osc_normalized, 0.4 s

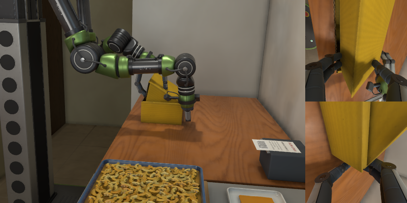R 608 -107 47, 9 73 -68, -5 68 73, 22, tips 0 -20 146, 12 18 146, -12 19 146. L 466 -80 126, 34 -1 -94, 94 -2 34, 70, tips 0 46 146, 12 -41 147, -12 -41 147. Base. Camera 581 -1332 419, -9 96 -26, 99 10 3

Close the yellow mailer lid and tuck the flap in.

[0.000, 0.000, 0.000, 0.000, 0.000, 0.000, 0.66, 0.000, 0.000, 0.000, 0.000, 0.000, 0.000, 0.000, 0.000, 0.000, -0.004, 0.000, -0.001, -0.004, 0.016, 0.000, 0.17, 0.000, -0.009, -0.002, 0.000, 0.000, 0.000, 0.000, 0.000, 0.000, 0.000, 0.000, 0.000]
